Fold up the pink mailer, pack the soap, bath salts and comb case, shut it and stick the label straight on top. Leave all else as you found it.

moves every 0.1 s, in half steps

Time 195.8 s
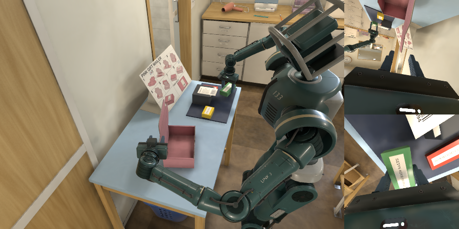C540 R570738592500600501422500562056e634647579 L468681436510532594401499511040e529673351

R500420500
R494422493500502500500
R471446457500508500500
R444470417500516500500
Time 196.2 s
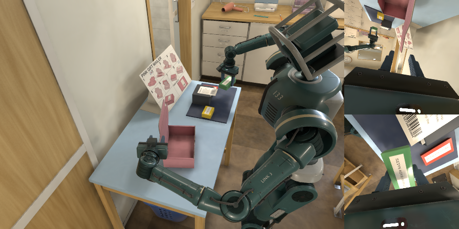C540 R566724585500600501424499565056e638644578 L468681436510532594401499511040e529673351

R432490399500522500500
R431494394500524500500
R434496395500524500500
R432498396500524500500
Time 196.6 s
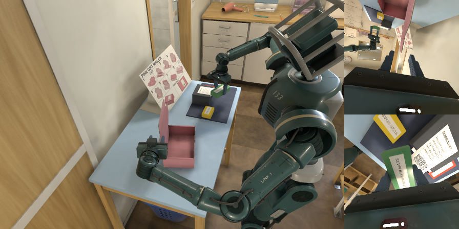C540 R551723562500600501437499578056e624650581 L468681436510532594401499511040e529673351

R432500396500524500500e401528506
R432500396500524500500e396520499
R432498396500526502500
R434500395500526500500
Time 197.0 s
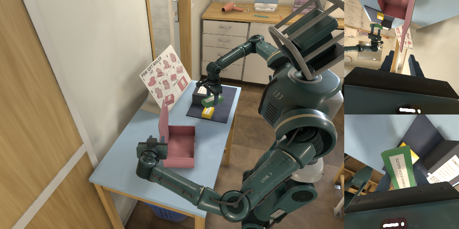C540 R536723539500600501453499588056e601656581 L468681436510532594401499511040e529673351

R432498396498526500500
R432498396498526502500
R434500395500524502500
R434500395500524500500
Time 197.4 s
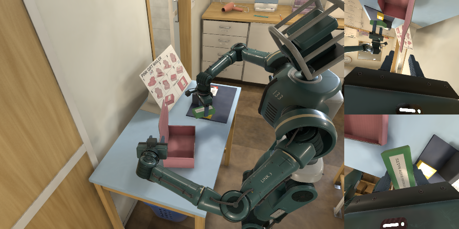C540 R522723517500600500470500595056e577662571 L468681436510532594401499511040e529673351

R431498394500526500500e397514427
R432498396500526502500e406508421
R432498396500524502500e415508413
R431498394500524502500e421510404
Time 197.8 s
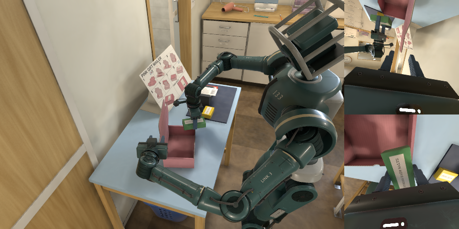C540 R507723494500600501489499599056e556665554 L468681436510532594401499511040e529673351

R432500398500522502500e433506401
R432504396498522502500e440504394
R435510401498520502500e449504390
R440512408500518502500e461504392
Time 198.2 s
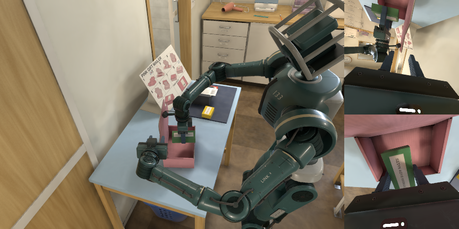C540 R492725471501600501505499600056e542666530 L468681436510532594401499511040e529673351

R453510432500512502500e476502415
R471508459498506502500e487500447
R486504482
R495500497
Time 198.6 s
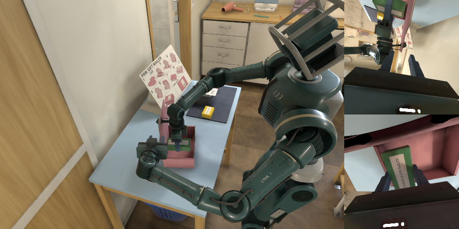C540 R487727463500600500510500600056e539667517 L468681436510532594401499511040e529673351

R498500500500500500500
hold
hold
R500516502
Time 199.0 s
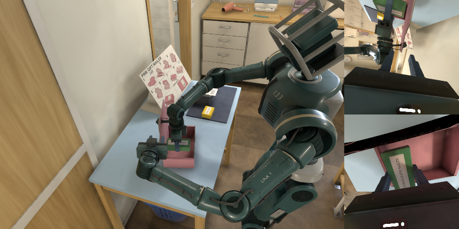C540 R487727463500600500510500600056e539667517 L468681436510532594401499511040e529673351

R500534502
R500554500
R500568498
R500566498
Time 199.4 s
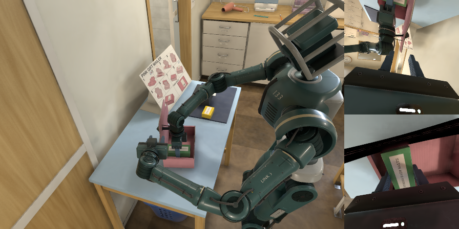C540 R487740463500600500510500600056e540672515 L468681436510532594401499511040e529673351

R499556496
R499542496
R502532498500500500510
R500516500500500500508
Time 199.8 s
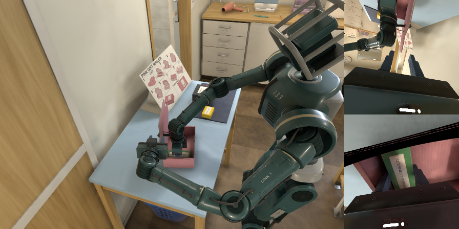C540 R487749463500600500510500600061e541677511 L468681436510532594401499511040e529673351

hold
hold
R500500500
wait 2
R500478500
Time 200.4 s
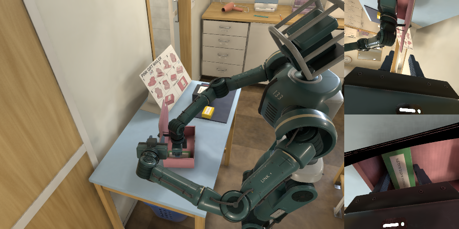C540 R487748463500600500510500600064e541677511 L468681436510532594401499511040e529673351

R500452500e493474518
R500422500e488458523
R506408507
R523418544500502500500
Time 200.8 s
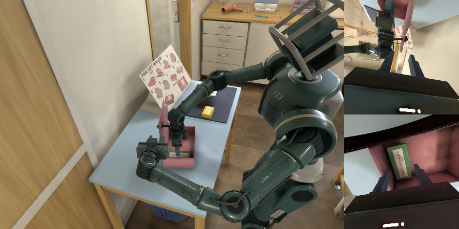C540 R488731464500600500510500600064e539670516 L468681436510532594401499511040e529673351

R542442585500504500500
R549466610500506498500
R548480617500506498500e548490615
R547494619500506498500e557488609
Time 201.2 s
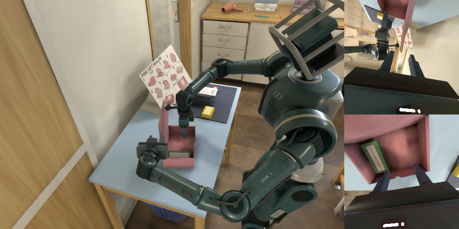C540 R498724487499600500514500599064e547667540 L468681436510532594401499511040e529673351

R544500624502506498500
R544502626502506498500
R544502626500506498500
R544502626500506498500
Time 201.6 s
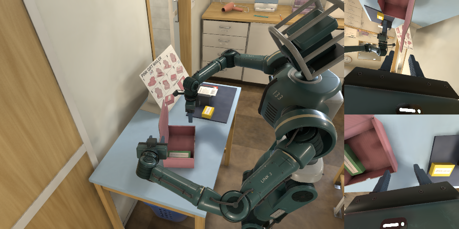C540 R507724514500600500518500598064e562665561 L468681436510532594401499511040e529673351

R543502622500506498500e583482567
R545502621500506500500
R545500621500506500500
R545500621502506498500
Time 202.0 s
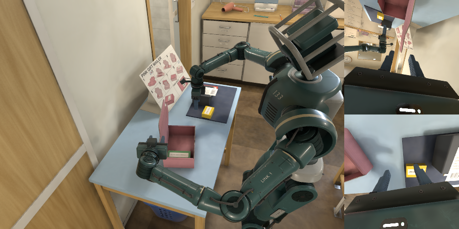C540 R517724541500600500523500597064e581662574 L468681436510532594401499511040e529673351

R543500622502506500500
R545500621500506500500
R547500621500506500500
R547500621500506500500
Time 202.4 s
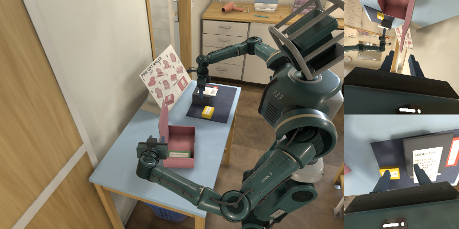C540 R527724568500600500527500596064e599658580 L468681436510532594401499511040e529673351

R545502621500506500500
R545504619500506500500
R544508617
R544514614500504500500
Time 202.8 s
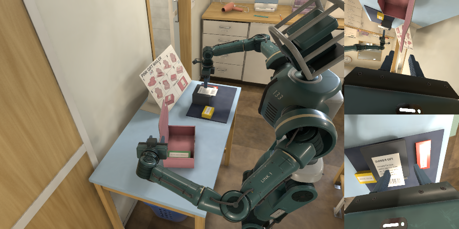C540 R537725594500600500530500595064e609656581 L468681436510532594401499511040e529673351

R540516608
R531514579502502500500
R518510549
R509506523
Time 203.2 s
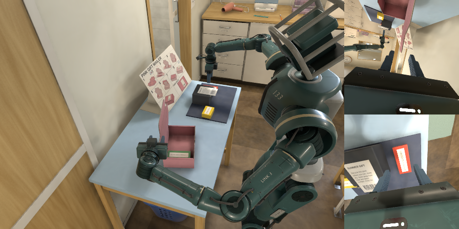C540 R543728609500600500532500595064e611656582 L468681436510532594401499511040e529673351

hold
hold
hold
R500522502e490498502
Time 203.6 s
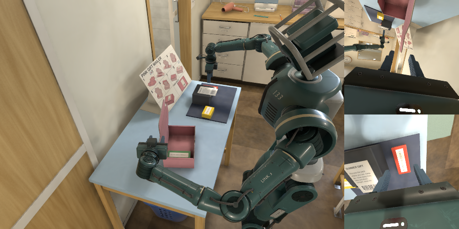C540 R543729610500600501532500595064e611656581 L468681436510532594401499511040e529673351

R503546504
R501566504
R502578502 L500500500
R502566498
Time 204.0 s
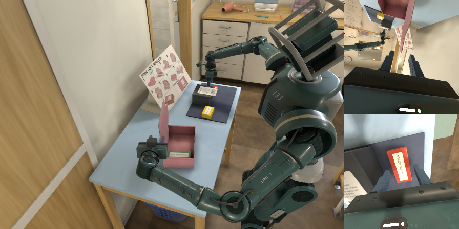C540 R544743610500600500532500595064e607659581 L468681436510532594401499511040e529673351

R500544500500500500474
R500520500
R500506500
hold
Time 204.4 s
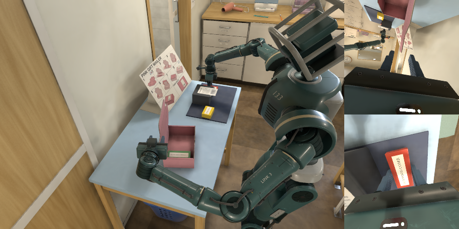C540 R544747610500600500532500595049e605661581 L468681436510532594401499511040e529673351

R500498500
R500484500
R500464500
R500440500
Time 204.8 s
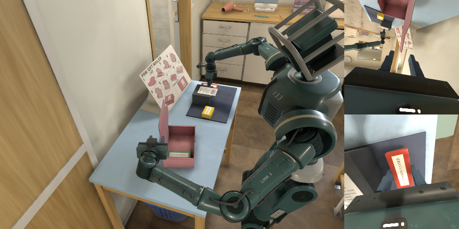C540 R544742610500600500532500595048e606660581 L468682436510532594401499511040e529673351

R500426500
R500420500
R496424493
R478448453500498500500
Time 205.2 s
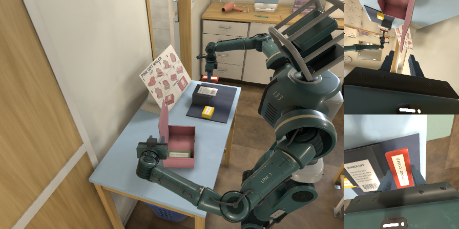C540 R543726609500600501532500595048e611655582 L468681436510532594401499511040e529673351

R457474409500496500500
R446488386500494498500
R447494382500494498500
R447498382500492500500e454506495
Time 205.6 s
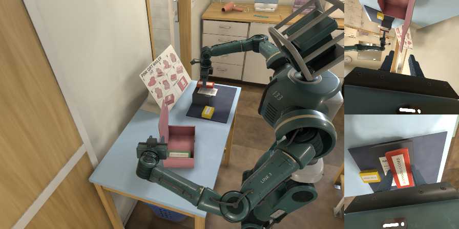C540 R532723584500600501528499596048e607656581 L468681436510532594401499511040e529673351

R448500384498492500500e447506492
R445500383498494500500
R445500383500494500500
R445498383500492500500
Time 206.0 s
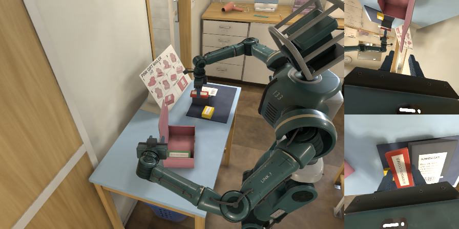C540 R520723558500600501522499597048e593658579 L468682436510532594401499511040e529673351

R446498385500492500500
R448500386500494502500e417512464
R447500382498494502500e414508456
R445500383498492500500
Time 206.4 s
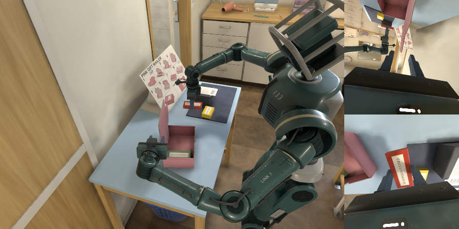C540 R508723533500600500517500598048e575661571 L468682436510532594401499511040e529673351

R448500386500492500500
R448502386500494500500
R448506384500494500500
R448510386500494502500
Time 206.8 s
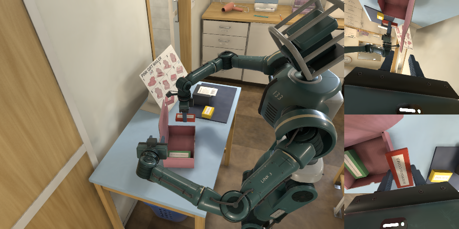C540 R497724508501600501512499599048e557665556 L468681436510532594401499511040e529673351

R452514397500496502500e438506419
R466514421498496502500
R478508453
R490504480
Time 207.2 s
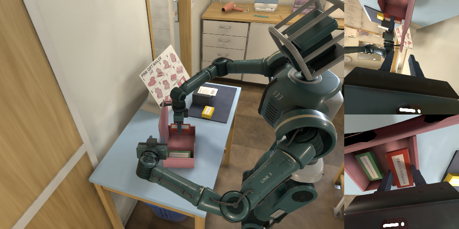C540 R490726493500600500510500599048e547666542 L468681436510532594401499511040e529673351

R497502495
hold
hold
R500516500
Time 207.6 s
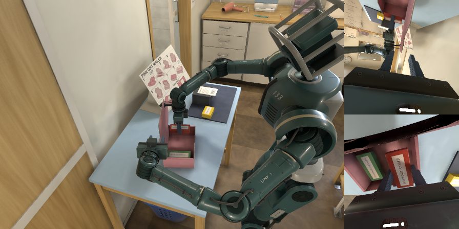C540 R490727493499600500510500599048e547666541 L468681436510532594401499511040e529673351

R500536500
R500556500
R500568500
R500568502
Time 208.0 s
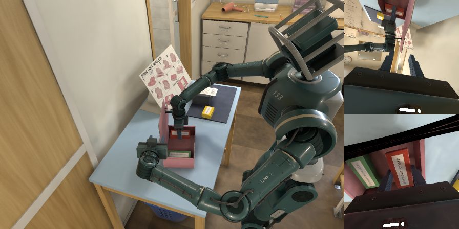C540 R490740493500600500510500599048e548672539 L468681436510532594401499511040e529673351

R501558504
R501544504
R500532502500500500510
R500516500
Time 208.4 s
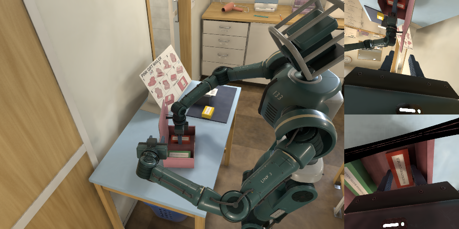C540 R490749494500600500510500599054e549677537 L468681436510532594401499511040e529673351

hold
hold
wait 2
R500476500e495482505
R500450500
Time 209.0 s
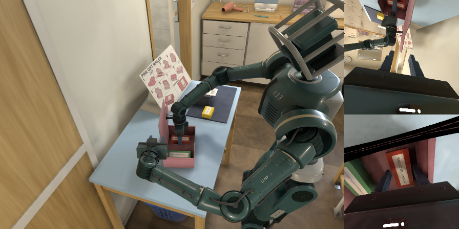C540 R490747494500600500510500599058e548676537 L468681436510532594401499511040e529673351

R500422500
R506410507500500500536
R530420537500506500500
R559444570502512498500
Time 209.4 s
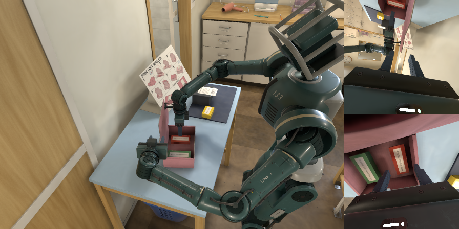C540 R493730496499600500512500599069e550668545 L468682436510532594401499511040e529673351

R575464587500518498500e566478593
R580482590500520498500e578480590
R583492595500522498500
R585500597500524498500
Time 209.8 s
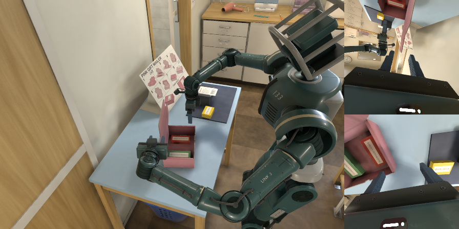C540 R509724516499600500526500597094e566664564 L468682436510532594401499511040e529673351

R585506595500522498500
R583510595500518498500
R580514592500514500500
R574518585502510500500
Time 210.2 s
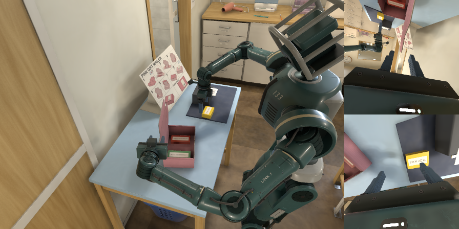C540 R527726536499600500539500592094e589662577 L468681436510532594401499511040e529673351

R556516564502506498500
R534510538
R516506517
hold
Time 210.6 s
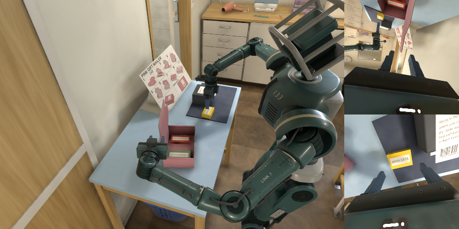C540 R536728546500600500541500591094e601659580 L468681436510532594401499511040e529673351

hold
R500500500
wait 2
R497522496
R497546495500498500500
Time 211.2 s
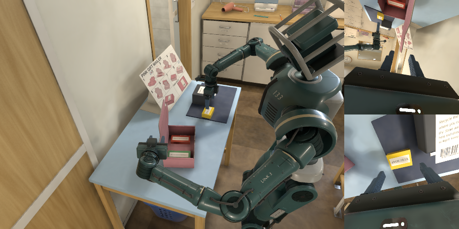C540 R536730546500600501541499591094e600660580 L468681436510532594401499511040e529673351

R497568496e485516495
R498576498
R500564498
R502544498498500500474
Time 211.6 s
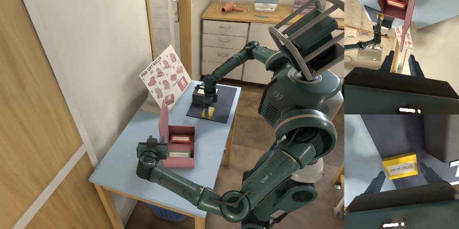C540 R535745545501600501540499591094e597665578 L468682436510532594401499511040e529673351

R500520500
R500506500
hold
hold
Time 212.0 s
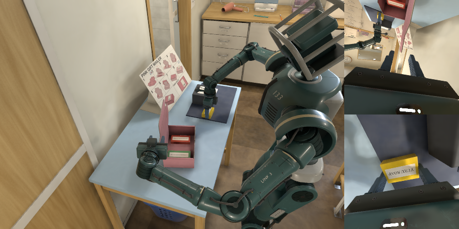C540 R535747545500600500541500591080e596665578 L468681436510532594401499511040e529673351

hold
R500498500
R500486500
R500470500
R500450500
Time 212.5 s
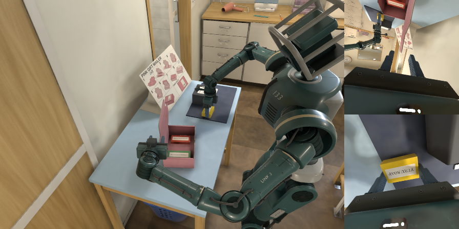C540 R535744545500600500540500591079e597664579 L468681436510532594401499511040e529673351

R495434497502498500500
R483424475502488500500
R468424452500476500500
R459440439500462500500
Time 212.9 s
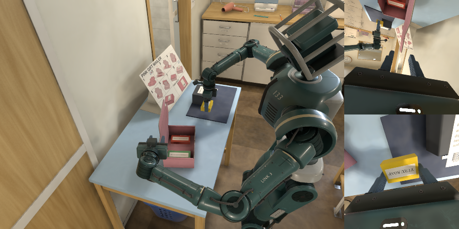C540 R532729540500600500532499595079e594661578 L468681436510532594401499511040e529673351

R454458436500452500500e432496479
R454478434500442500500
R454492434498436500500
R453498432498432500500
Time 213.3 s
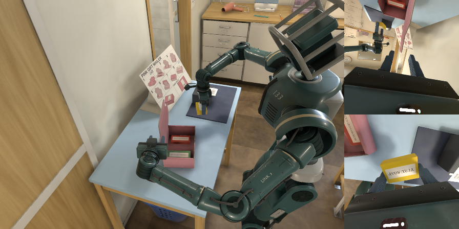C540 R522723526500600500490500600079e579662573 L468681436510532594401499511040e529673351

R453498430500432500500
R453498432500432502500
R454500434500432500500
R453500432498430500500e439498449
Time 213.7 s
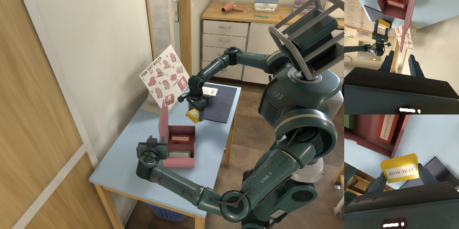C540 R511723511500600500442500581079e564664563 L468681436510532594401499511040e529673351

R453500430498432500500e442496447
R450502426500432502500e440498437
R449506423500434502500e443500430
R446510417498438500500e446500423
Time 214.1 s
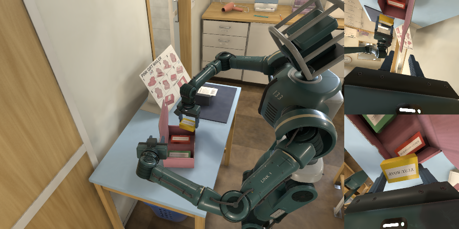C540 R501724494500600500409500542079e551663549 L468681436510532594401499511040e529673351

R447512421498444500500
R457512437500458502500
R471508459500474502500
R488504480
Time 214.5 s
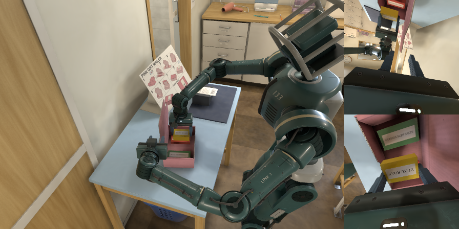C540 R492727481500600500401500511079e543664534 L468682436510532594401499511040e529673351

R497500495498496500500
hold
hold
R500516500
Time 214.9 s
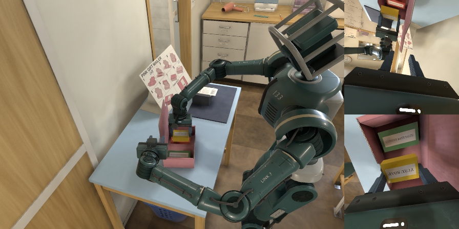C540 R491727480500600500400500509079e543664534 L468681436510532594401499511040e529673351

R500536500
R500556500
R500568500
R502568500
